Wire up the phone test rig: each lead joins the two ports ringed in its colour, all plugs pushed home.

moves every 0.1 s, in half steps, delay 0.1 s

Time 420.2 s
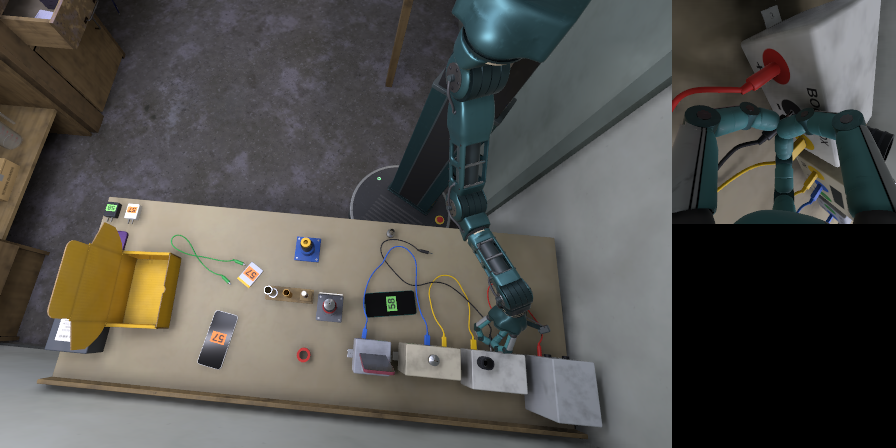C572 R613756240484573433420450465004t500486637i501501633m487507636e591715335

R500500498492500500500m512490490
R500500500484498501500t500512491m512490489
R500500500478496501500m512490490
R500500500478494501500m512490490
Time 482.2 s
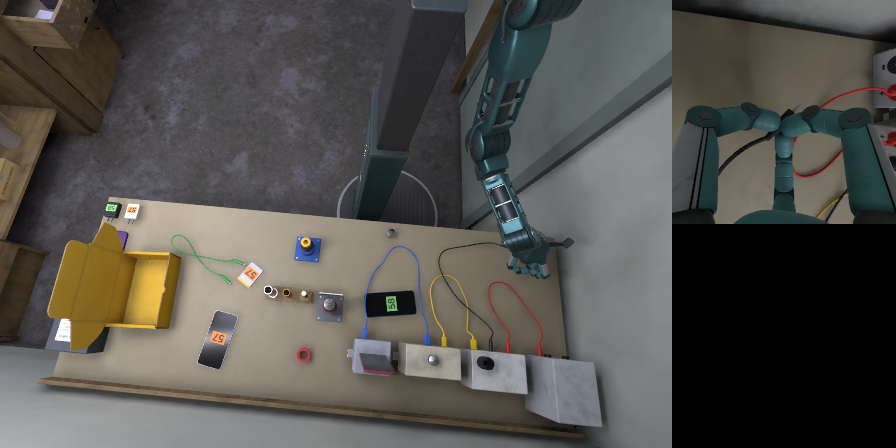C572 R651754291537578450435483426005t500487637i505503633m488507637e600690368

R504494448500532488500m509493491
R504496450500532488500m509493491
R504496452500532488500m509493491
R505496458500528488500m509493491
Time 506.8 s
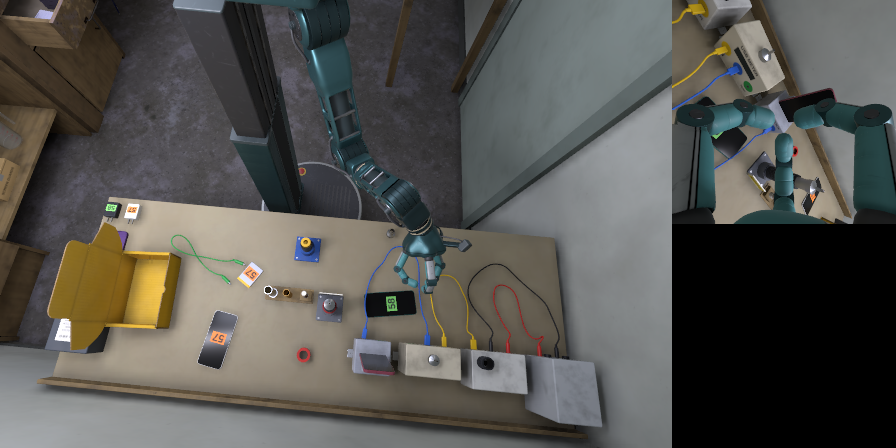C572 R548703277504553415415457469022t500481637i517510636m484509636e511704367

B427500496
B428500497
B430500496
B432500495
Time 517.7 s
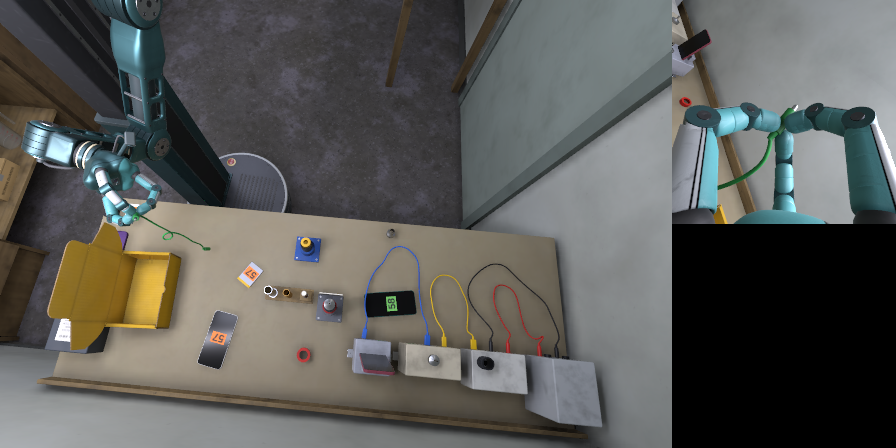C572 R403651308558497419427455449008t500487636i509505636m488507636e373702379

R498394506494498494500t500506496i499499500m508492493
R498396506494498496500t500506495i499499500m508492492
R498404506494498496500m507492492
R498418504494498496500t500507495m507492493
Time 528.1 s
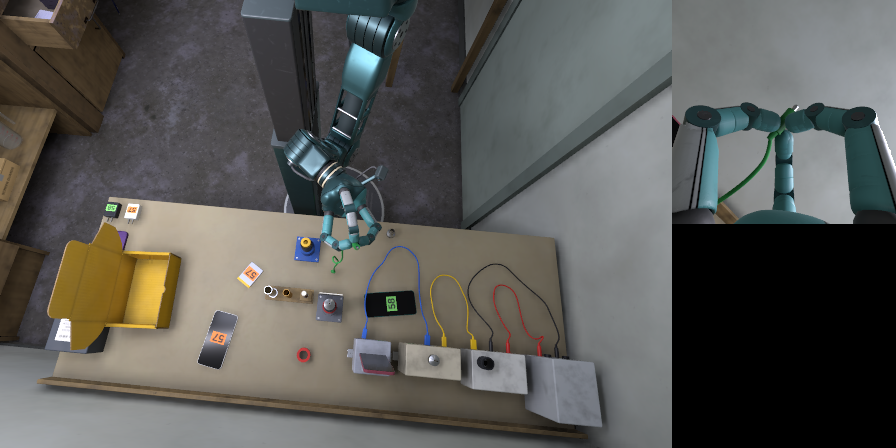C572 R508649290516472405411454499009t500487636i509505636m488507636e505709376

Rm506494495
R500502500500502500500m506494495
Rm506494495
Rm506494495
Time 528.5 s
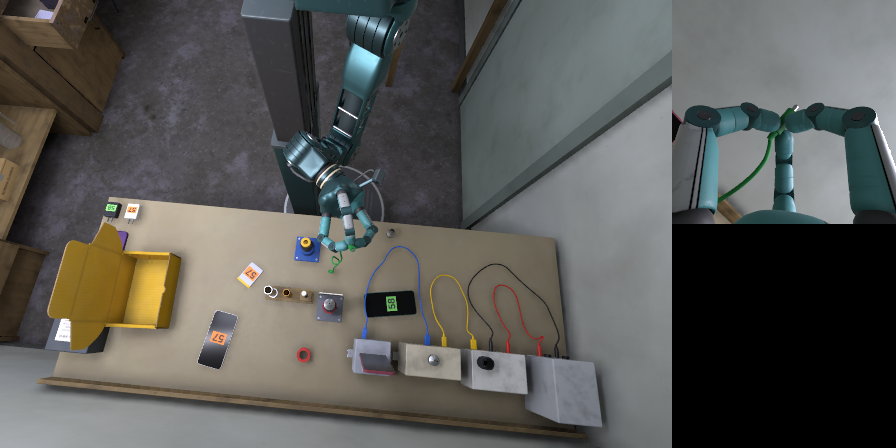C572 R506650290514473405411454500009t500487636i509505636m488507636e506710378

Rm506494495
Rm506494495
Rm506494495
Rm506494495
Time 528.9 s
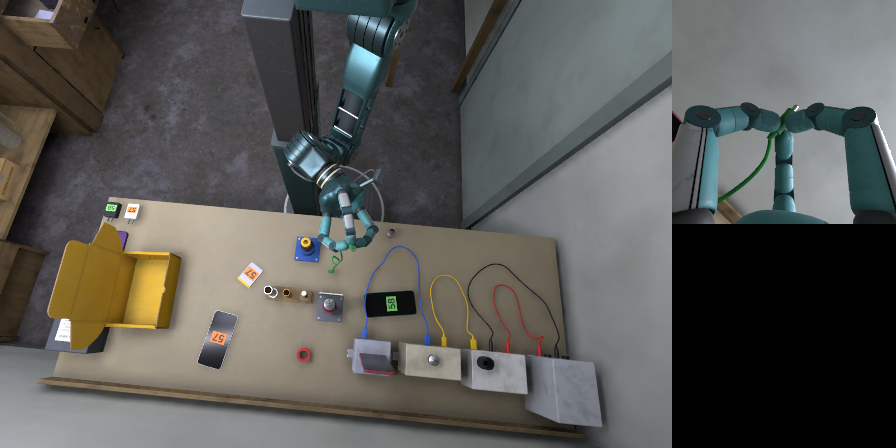C572 R507650290514473405411454500009t500487636i509505636m488507636e506710378

Rm506494495
Rm506494495
Rm506494495
Rm506494495
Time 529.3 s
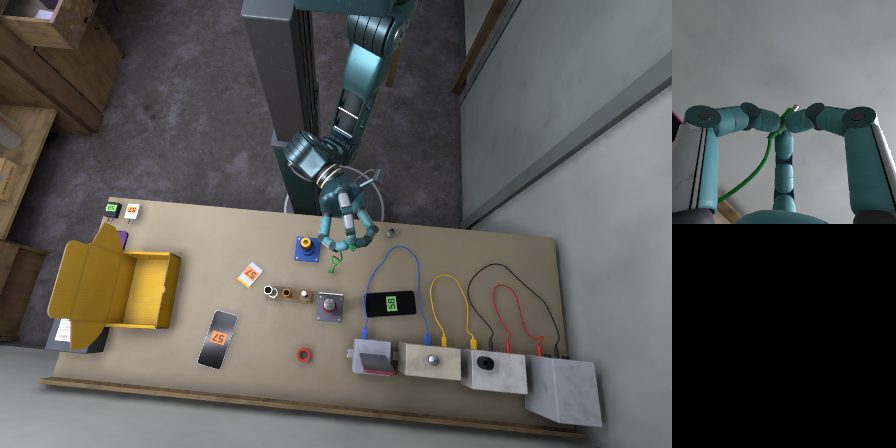C572 R507650290514473405411454500009t500487636i509505636m488507636e506710378

Rm506494495
Rm506494495
Rm506494495
R500500502500498500500m506494495
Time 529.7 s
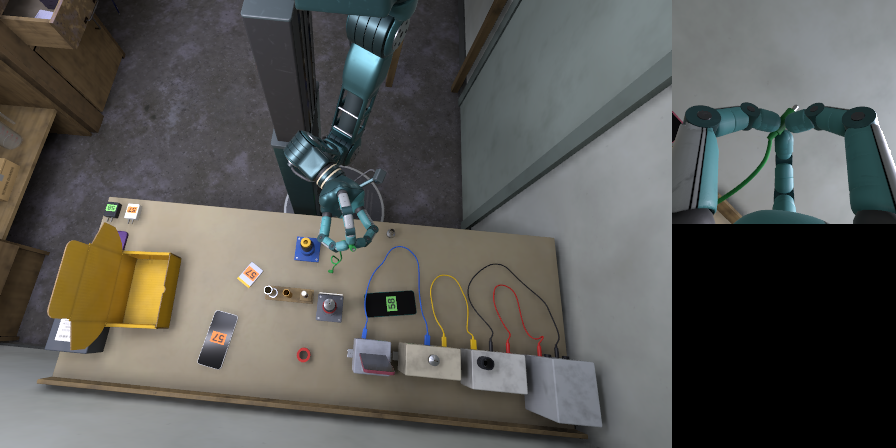C572 R507650290514473405411454500009t500487636i509505636m488507636e506710378

R504500506500494500500m506494494
R512502512498490500500m506494494
R523504521498482500500m506494495
R531508529498476498500m506494495
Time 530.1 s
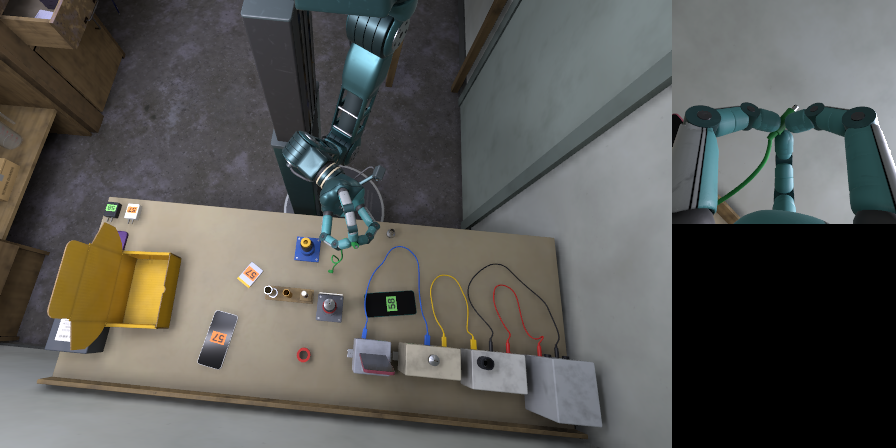C572 R509651292520472406411454495009t500487636i509505636m488507636e506710378

R537512533496470498500m506494495
R541516535496470500500m506494495
R545524532498476500500m506494495
R549532530500484500500m506494495
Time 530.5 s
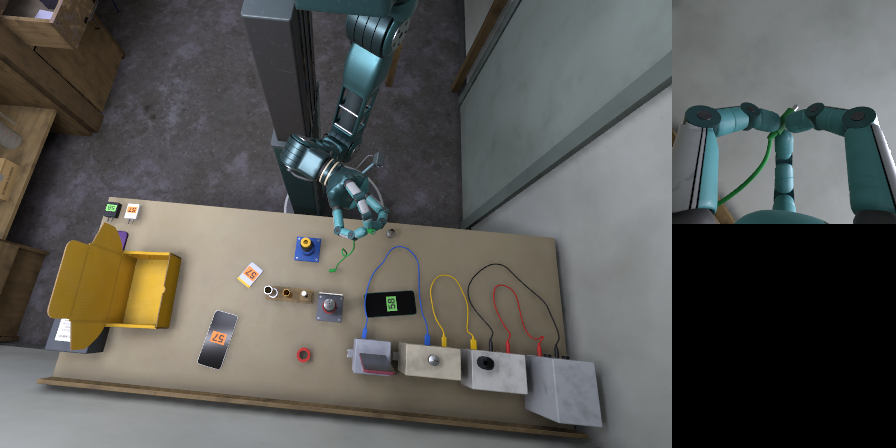C572 R517653299538470413414454478009t500487636i509505636m488507636e507711381

R551540528502488500500m506494494
R551544524502490502500m506494494
R547548518502494502500m506494495
R545552514504498502500m506494495
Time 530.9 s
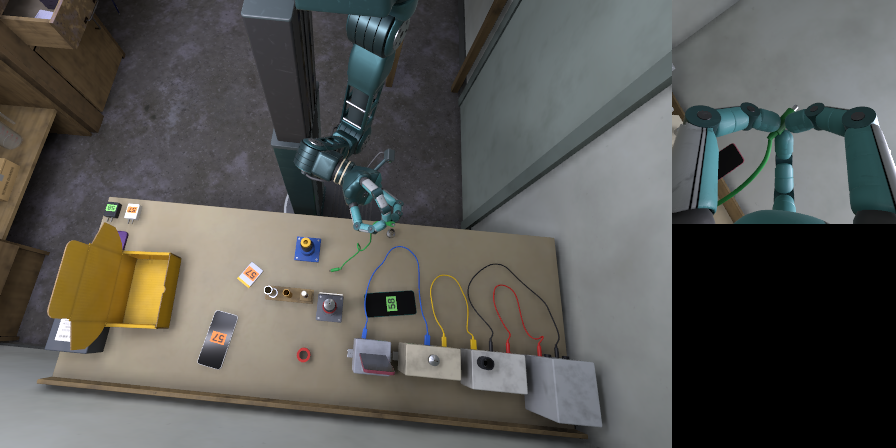C572 R528662305545471416416454471009t500487636i509505636m488507636e514713389

R542556511506502504500m506494495
R540558509506506504500m506494495
R540560507506508504500m506494495
R538560507508508504500m506494495
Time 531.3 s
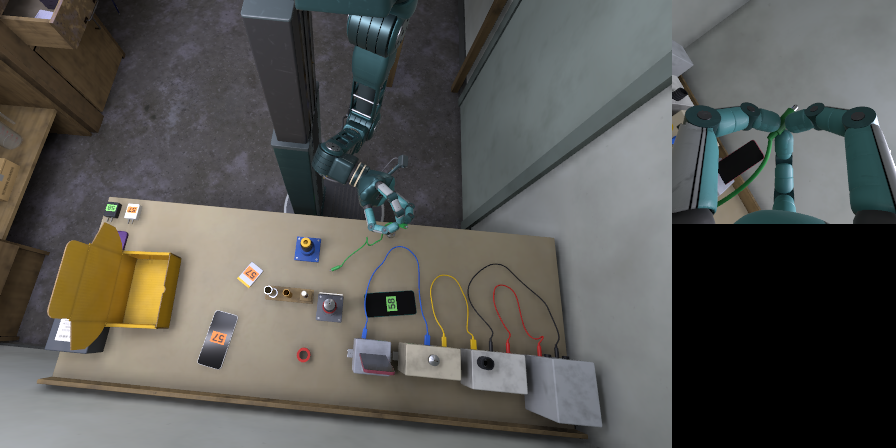C572 R537675307543475414416453471009t500487636i509505636m488507636e522715401

R536558505508508504500m506494495
R532552503506508504500m506494495
R524538503504506502500m506494495
R514524504504504502500m506494495
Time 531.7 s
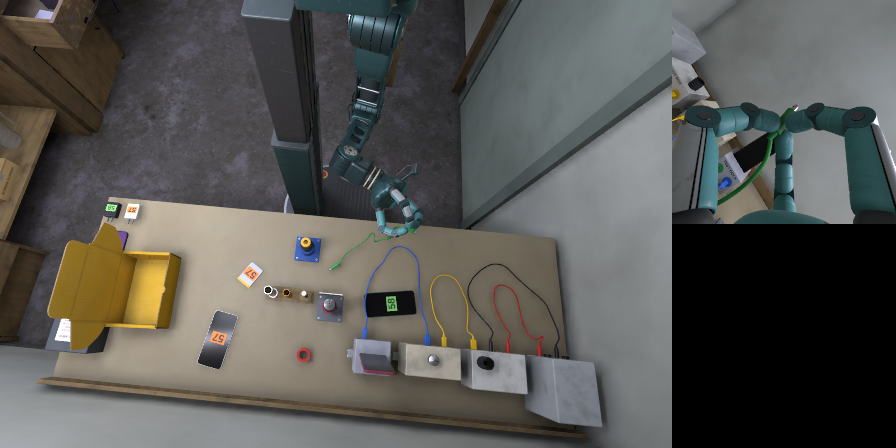C572 R544687308539480410416452474009t500487636i509505636m488507636e526713413

R506510502m506494495
R502502500t500504497m506494494
Rm506494494
Rm506494495
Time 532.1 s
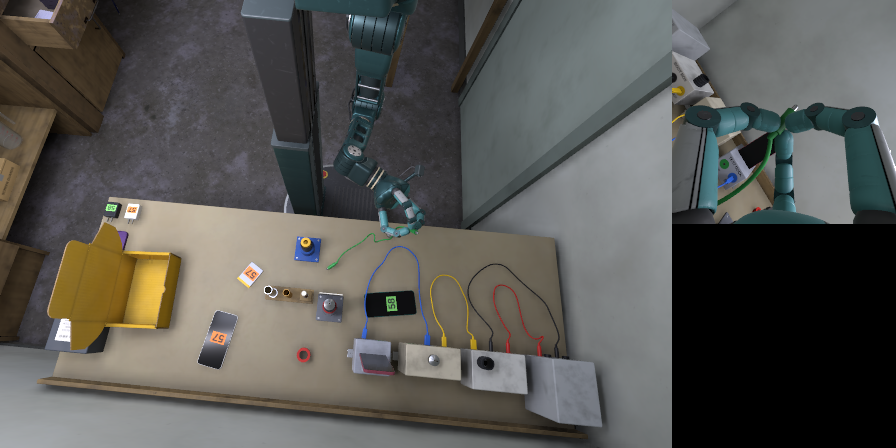C572 R546689309538481409416452475009t500487636i509505636m488507636e526713416

R500500500m506494495
Rm506494495
Rm506494495
Rm506494495
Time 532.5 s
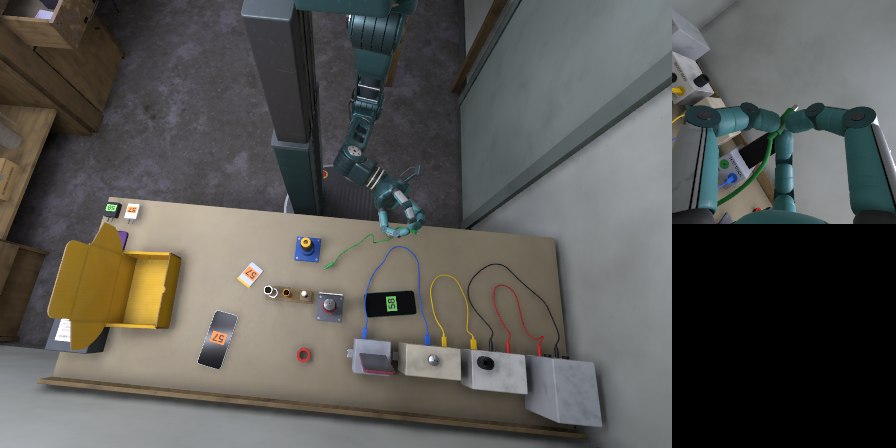C572 R546689308538481409416452475009t500487636i509505636m488507636e526713416

Rm506494495
Rm506494495
Rm506494495
Rm506494495
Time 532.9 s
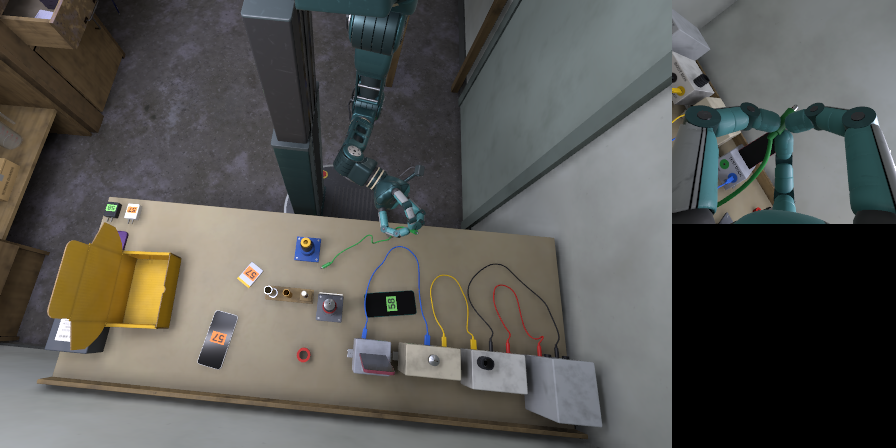C572 R546689308538481409416452475009t500487636i509505636m488507636e526713416

Rm506494495
Rm506494494
Rm506494494
Rm506494495
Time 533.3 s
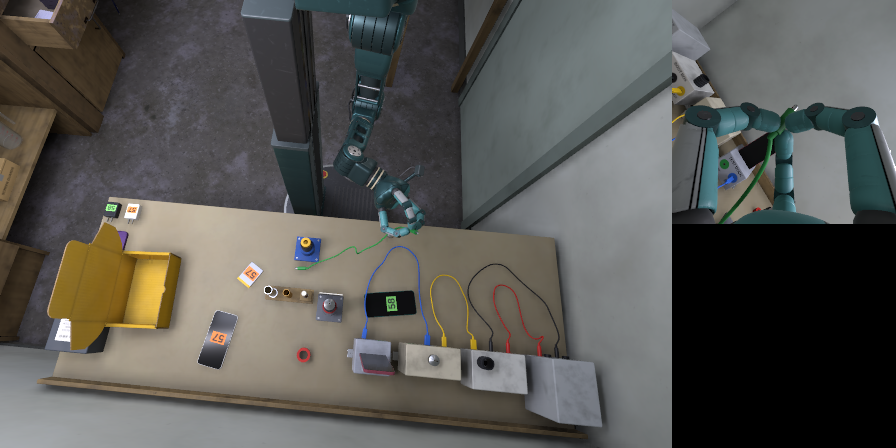C572 R546689308538481409416452475009t500487636i509505636m488507636e526713416

Rm506494495
Rm506494495
Rm506494495
Rm506494495
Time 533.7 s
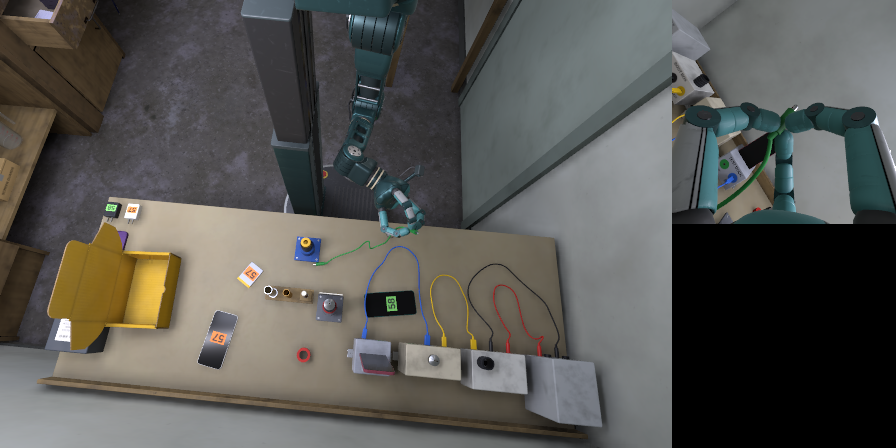C572 R546689308538481409416452475009t500487636i509505636m488507636e526713416

Rm506494494
Rm506494494
Rm506494495
Rm506494495
Rm506494495
R504506496502502500500m506494495
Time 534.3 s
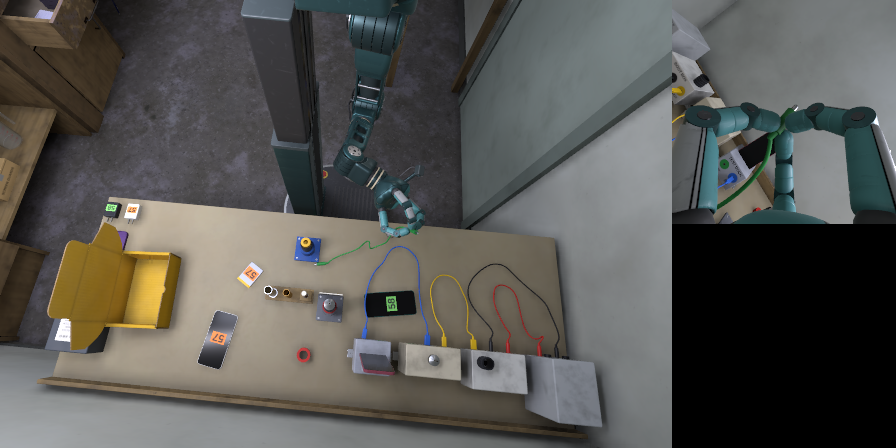C572 R546689308538481409416452475009t500487636i509505636m488507636e526713416

R508514494506504502500m506494495
R514530488514510504500m506494494
R521546479520514505500m506494494
R527558473526518507500t500505497i499499500m506494494
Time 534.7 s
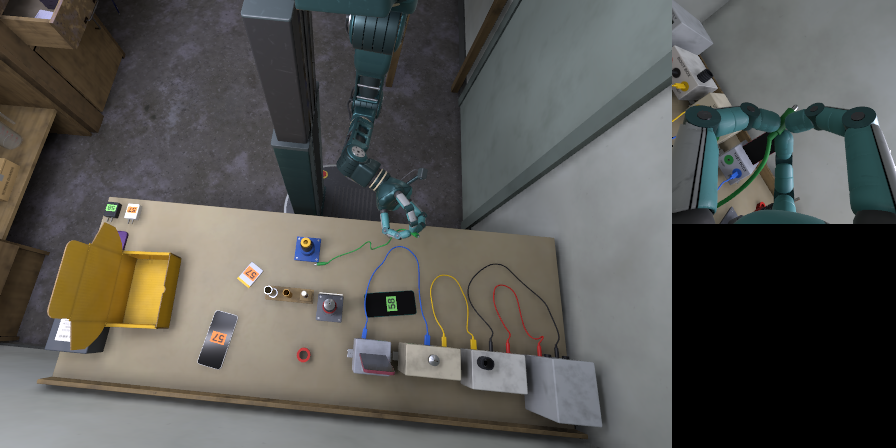C572 R547692307535487407416453475009t500487636i509505636m488507636e525713417

R529566467528522507500t500505496i499499499m507493493
R529568461530522507500t500506496i498498499m507492493
R526566455532520507500i497498498m508492493
R520564447534520507500m508492493
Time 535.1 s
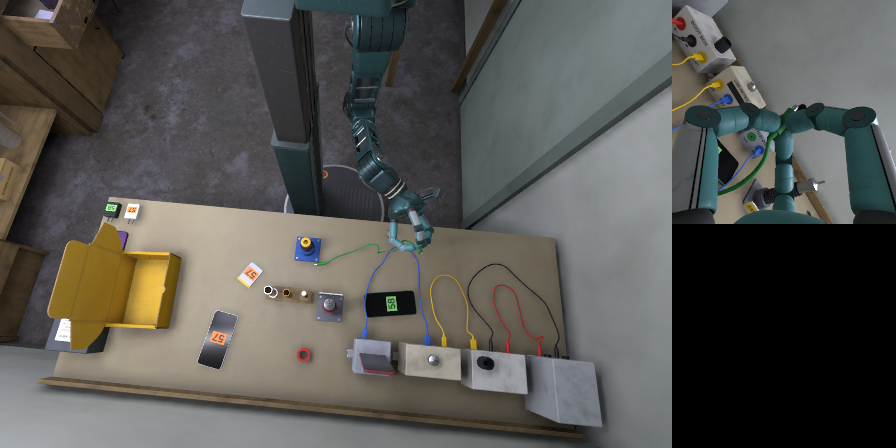C572 R553706300521507402415453479008t500487636i509505636m488507636e521713415

R514564441534520505500i498498499m508492493
R510562436534518503500i499499500m508492493
R508558432536518501500i499499500m508492492
R506552428534518501500m508492492
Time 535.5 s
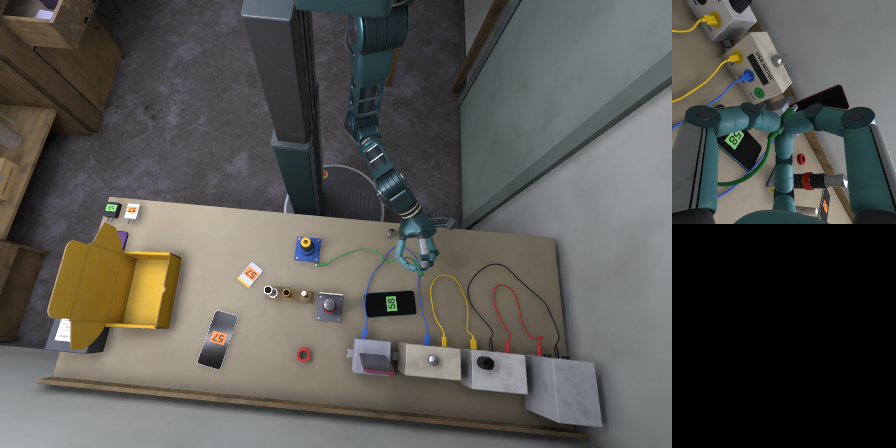C572 R556721287506531405413455480008t500487636i508505635m488507636e522715399

R501548426532516501500i499499500m507492492
R497542422530514501500i500499500m507492492
R493536418526510499500m507492492
R491530422522508497500m507492493
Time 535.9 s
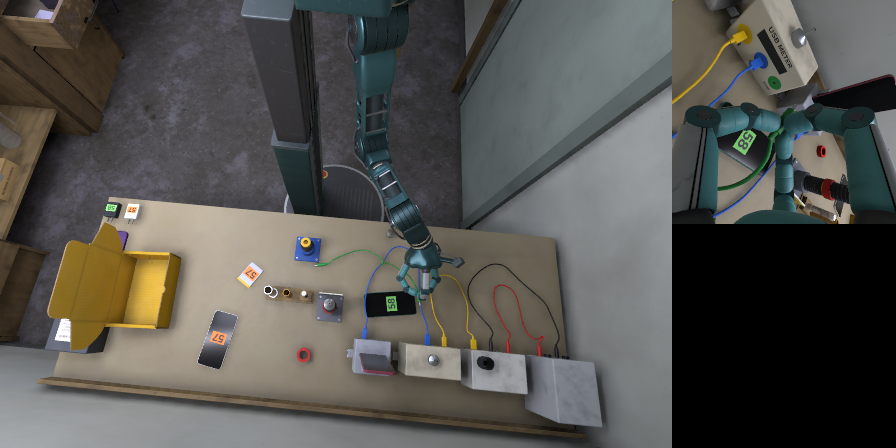C572 R557732271494553415411459480008t500487636i508505635m488507636e528711378

R490526430520508497500i500499501m507492493
R492518448516506499500m507492492
R495510468510504500500i500499501m507492492
R500506486i501500501m506493494
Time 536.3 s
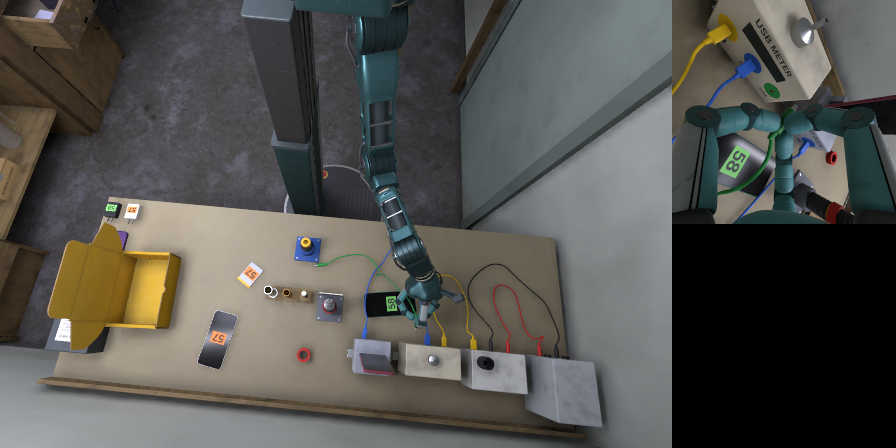C572 R555738256490564424410462480008t500487636i508505635m488507636e530704361

R500502496502500498500t500504497i501500501m505494495
Ri501500501m505494495
R500498500500500500500m505494495
R500500500m505494495
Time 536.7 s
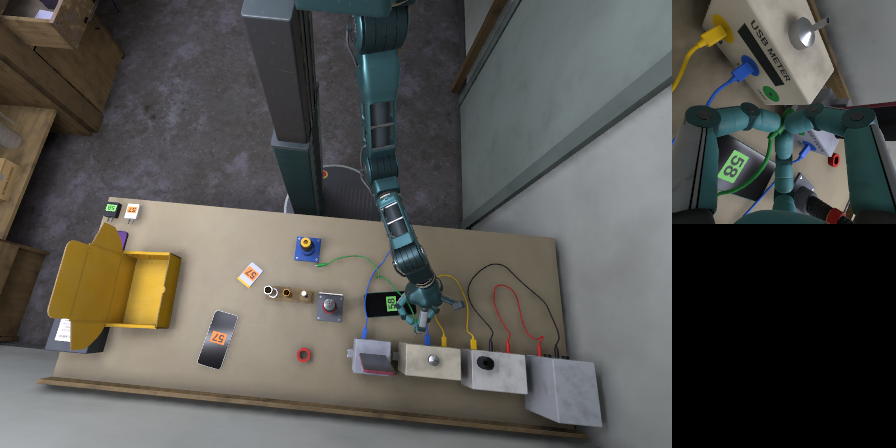C572 R554739255490566426409464479008t500487636i509505636m488507636e531703358

Rm505494494
R500508502m505494494e500508500
R500522502m505494494e500522500
R500538502m506494495e500536500
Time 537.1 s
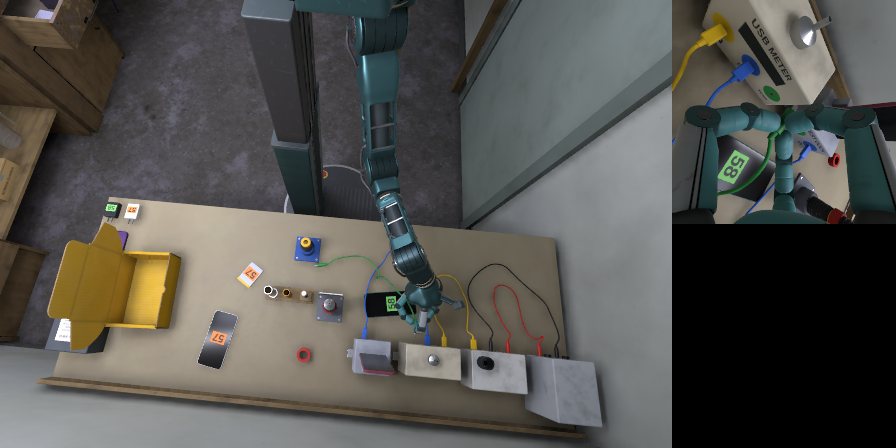C572 R554740255490566426409463480008t500487636i509505636m488507635e531703358

R500548500m505494495e500542500
R500552500m505494495e500542500
R500544500m505494495e500540500
R500538500m505494495e500540500
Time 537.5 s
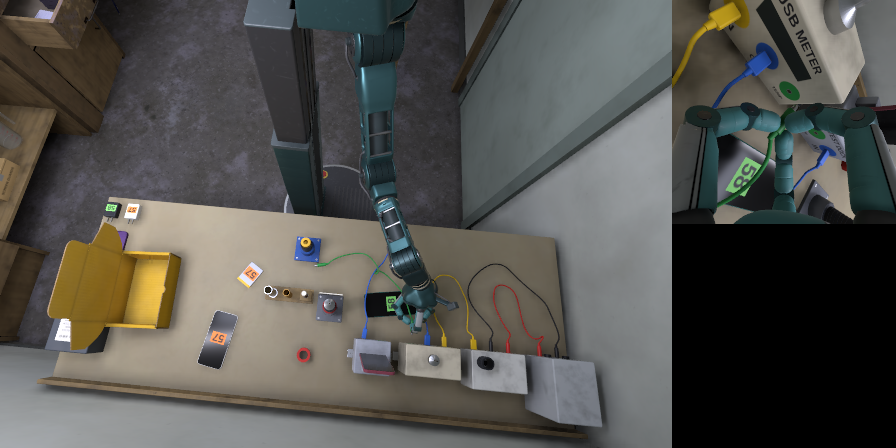C572 R554751255490566426409463480008t500487636i509505636m488507635e531711358

R500532500m505494495e500540498
R500520500m505494495e500534498
Rm505494495
Rm505494495
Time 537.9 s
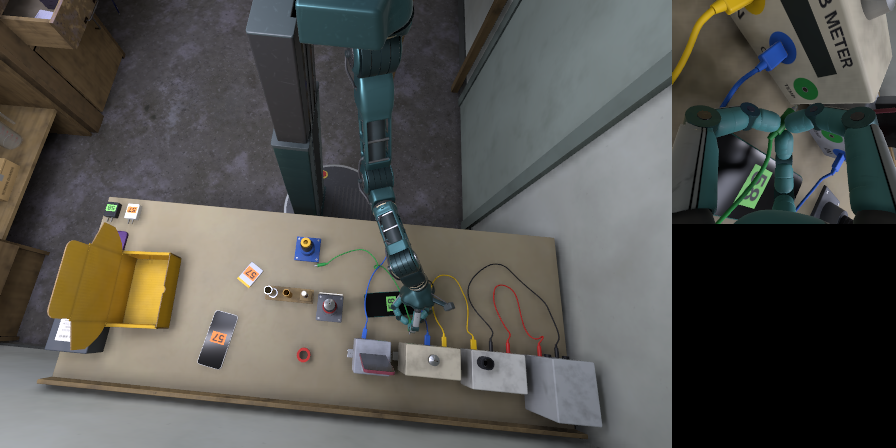C572 R554756255490566426409463480008t500487636i509505636m488507635e531720358

Rm505494495
Rm505494495
Rm505494495
R502502498498500500500m505494495
R502504492494500500500m505494495
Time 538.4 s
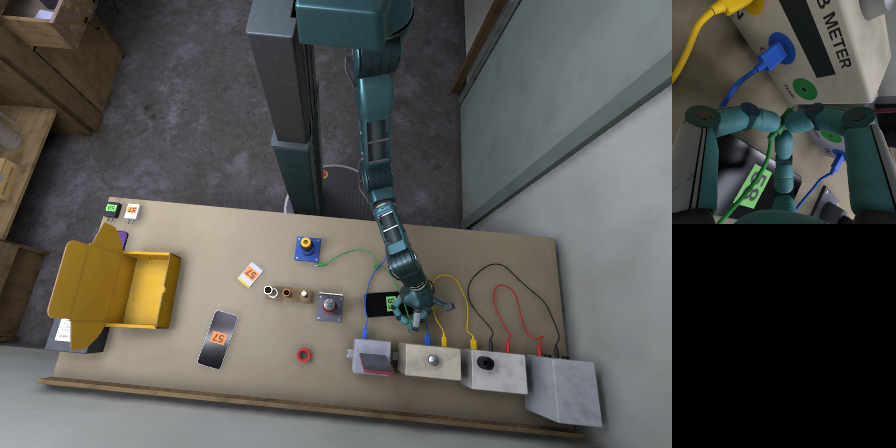C572 R554756255490566426409463480008t500487636i509505636m488507635e531720358

R502504486490498502500m505494495
R501504480488498502500m505494495
R501504480488498502500m505494495
R501502482m505494495
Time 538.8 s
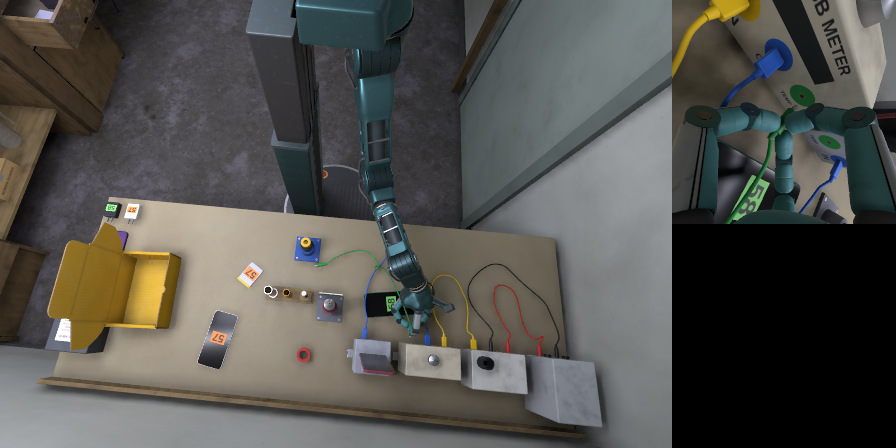C572 R555757252490561422410461481008t500487636i509505636m488507635e531720358

R500502488496500500500i495497496m506497497
hold
hold
hold
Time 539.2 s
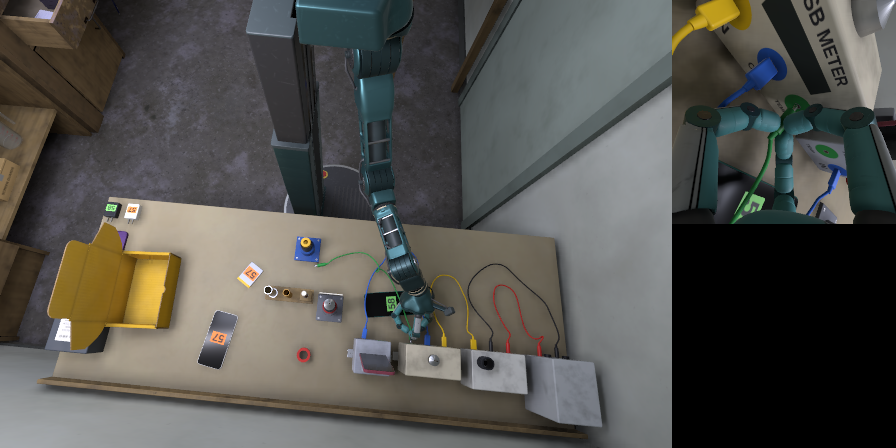C572 R555757249490558419410460483007t500487636i507504634m488507636e531719357

R498498500500500488500t500506497i497498498m507496495
R498498500499502478500
R496500498499502484500
R498502498
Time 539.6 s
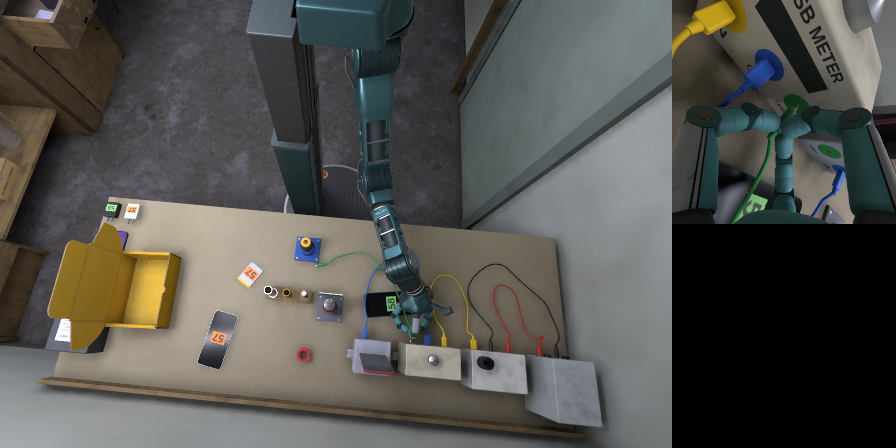C572 R555757249494559419407467483005t500487637i505503632m488507636e530720357

R498504498
R498504498
R498502496
R498498494
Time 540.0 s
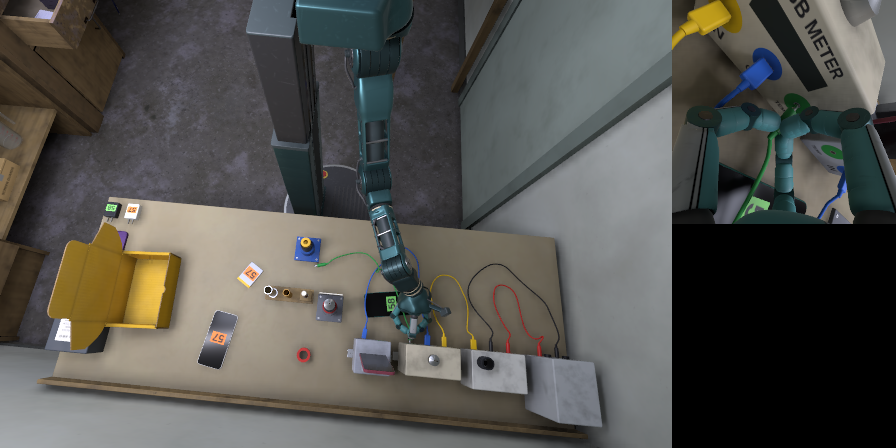C572 R554758248495559419406470483005t500487637i504503632m488507636e529720357

R498496496
R498494498t500506496i498499500m508495494
R498494498t500507495i497498499m509495493
R498492496i496498498m510494492
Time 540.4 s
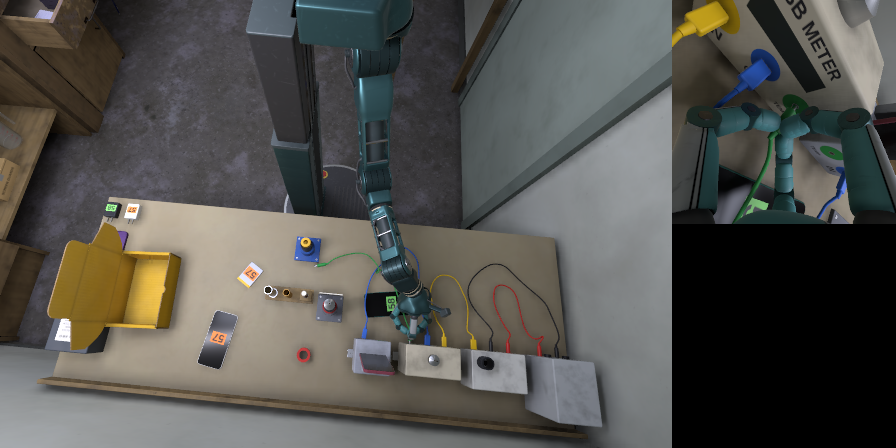C572 R554757248495559419406470483005t500487637i505503632m488507636e529719357

Rt500508494m511494492
hold
hold
hold
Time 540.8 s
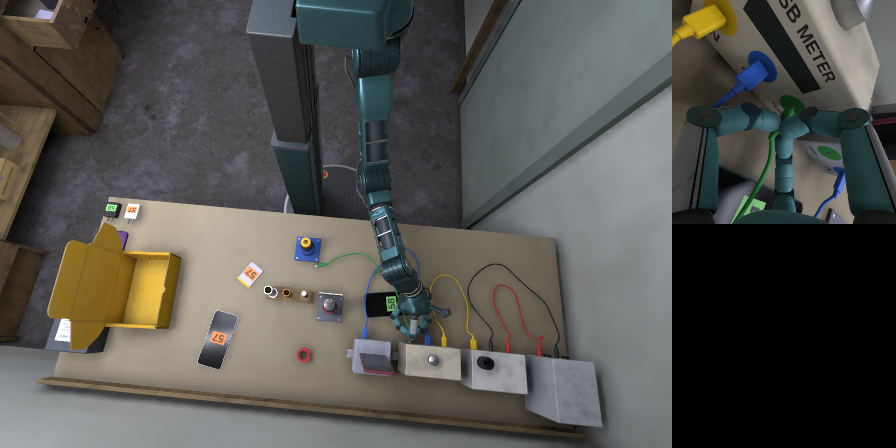C572 R554757248495559419406470483004t500487637i504502632m488507637e529719356

R500500492t500510493i495497497m512493490
R500502486
R498500488
Ri496498499m513492490
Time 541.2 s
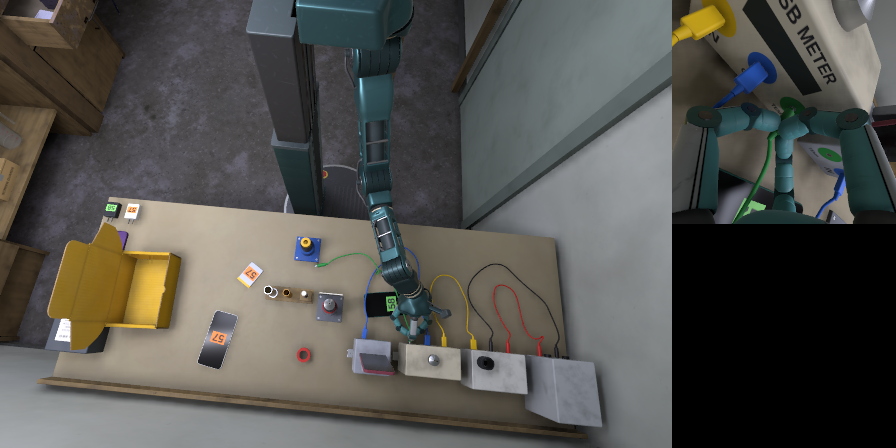C572 R554757247495559420406470483004t500487637i503502631m488507637e529719355

hold
R498498490
Rt500510492
R496500486
R495500482
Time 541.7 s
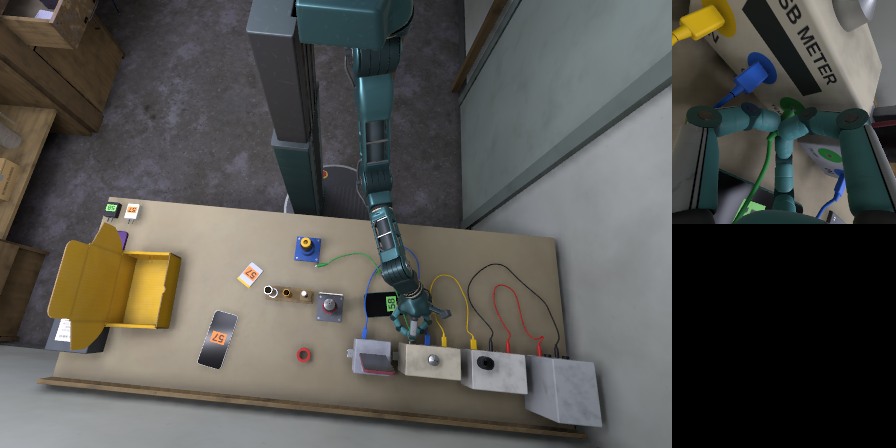C572 R554757247495559420406470483004t500487637i503502630m488507637e529719355

hold
R496500486t500511492i498499501m513491488
hold
Ri499499503m514491488
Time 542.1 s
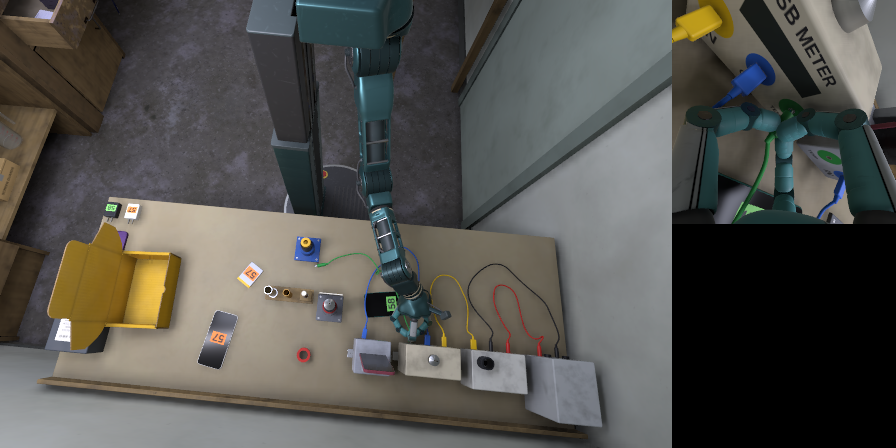C572 R554757246495559420406470483003t500487637i502501629m488507636e529718354

Rm514491488
Rt500512491m514490487
Rm514490488
R498500490496500500500t500511491i500500504m514490487
R498500490492500500500m514490487
R498498490486502502500m514490487
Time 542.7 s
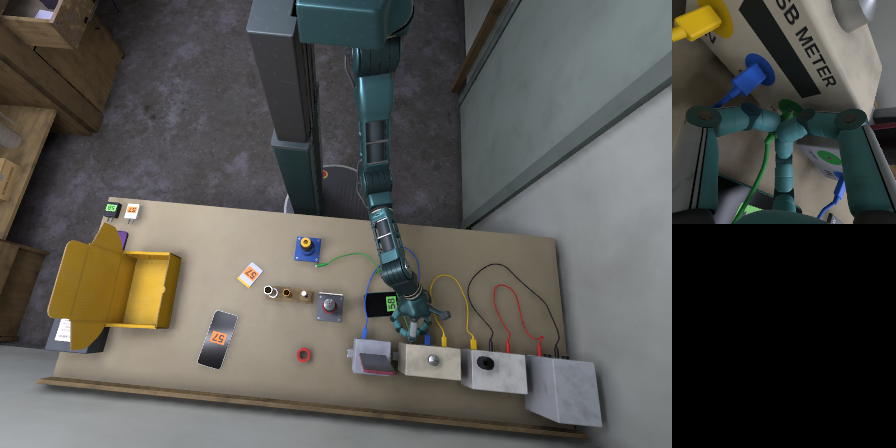C572 R554757246496559419406470483003t500487637i502501628m488507636e529718355

R498496490482502503500i500500505m514490487
R498496490484502503500t500512491m514489487
R498496488488502502500m514489487
Rt500512492i495497499m515492489
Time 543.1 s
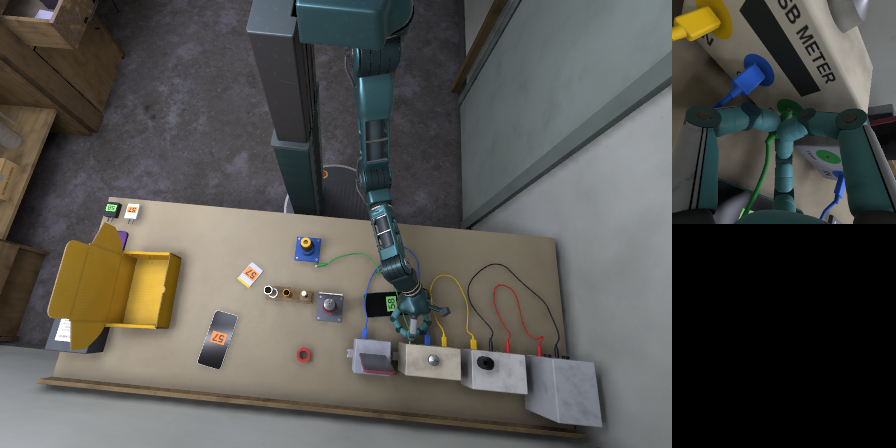C572 R554757246494551414407467487003t500487637i502501629m488507636e529720358

hold
R498496488496500500500
hold
hold
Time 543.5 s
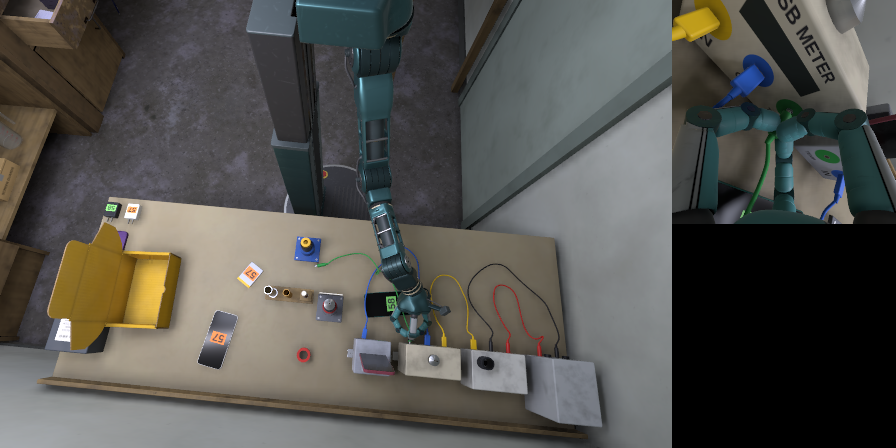C572 R554757246494549413407466488003t500487637i502501629m488507637e529721359

Rt500511493i496498500m513492490
R498496488
R498494488
R498492488
R498490488t500510493i497498501
R498488490i498499501m512493491
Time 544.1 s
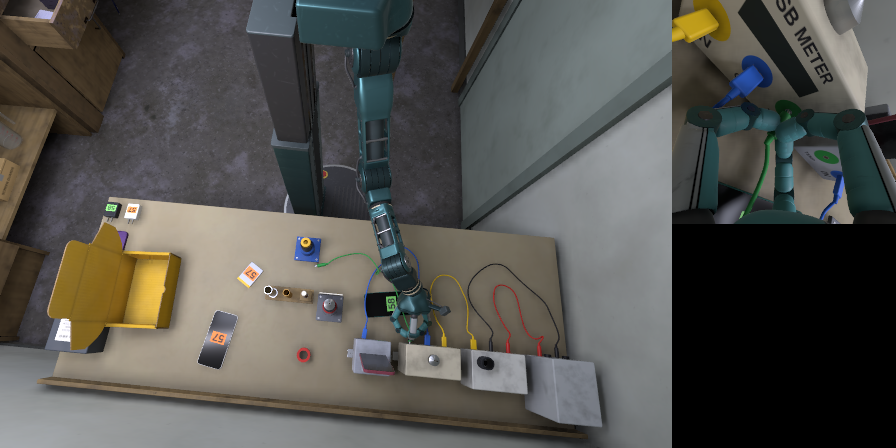C572 R554757246494549413407466488002t500487637i501501628m488507637e529721359

Rt500510493i499499502
Rt500510493m511493491
Rt500509494i500500503m511494492
Rm510494492
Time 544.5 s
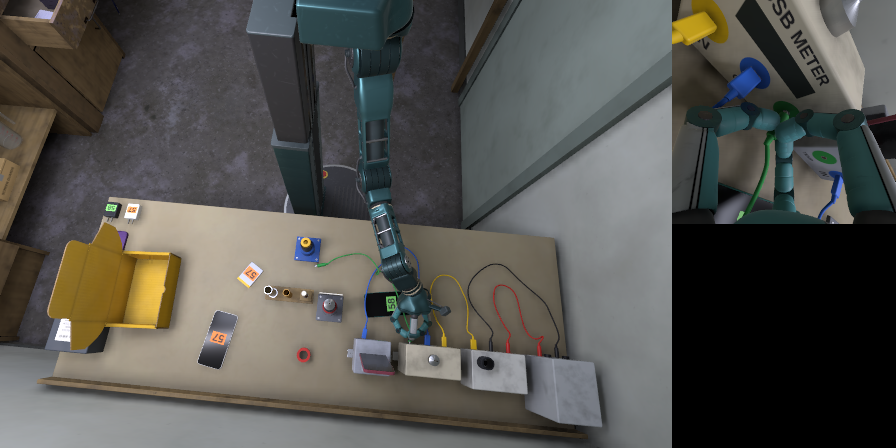C572 R554756246494549413407466488002t500486638i501500628m488507637e529721359

Rt500508494i501501503m510494493
R500498496500500500500m509495493
R500500500t500506496m507496495
R500502502t500502499i500500501m503499499
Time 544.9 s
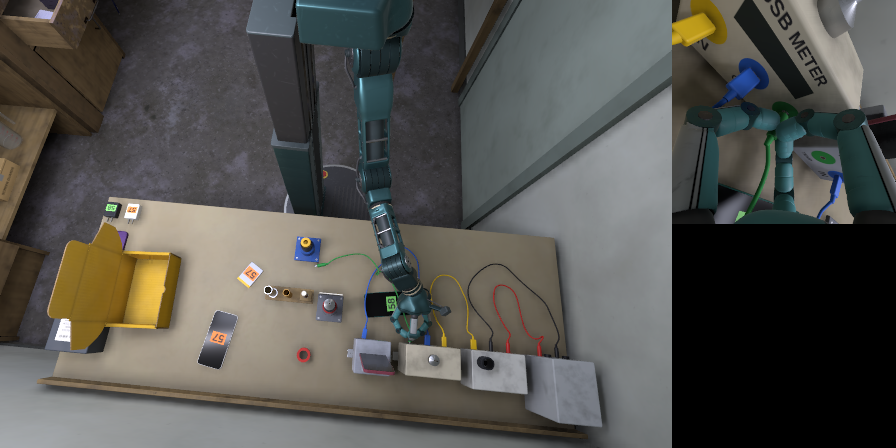C572 R554756246494549413407466488003t500486638i501501629m488507638e529721359

Rt500499500i500500499m499500500
Rt500498500i501501500m499501500
R500502502t500498500i502501500m498501500
R502502504498500502500t500497500i503502501m497502500
R502504504494500504500t500495500i507504502m495503500
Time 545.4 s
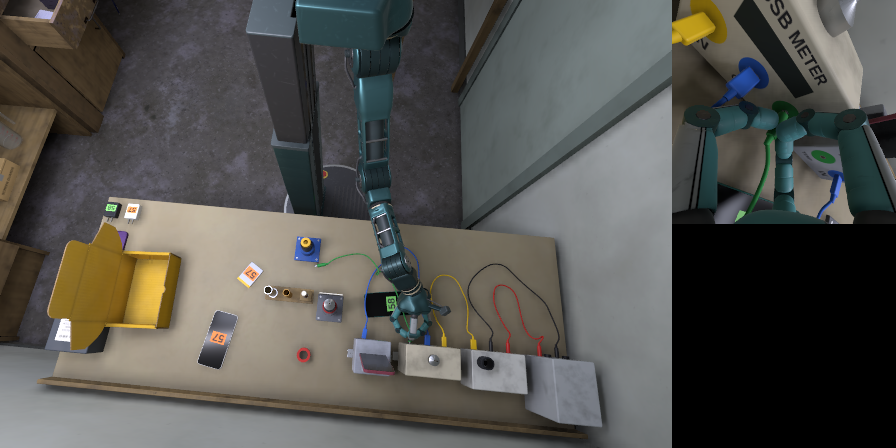C572 R554756246494548413407466488005t500485638i502501629m487508638e529721359

R502504504488498506500t500496499i510506504m497502499
R500506504482498509500t500498499i510506505
R500508504478500511500t500500498i508504504m500500499
R500510504476500513500i505503504
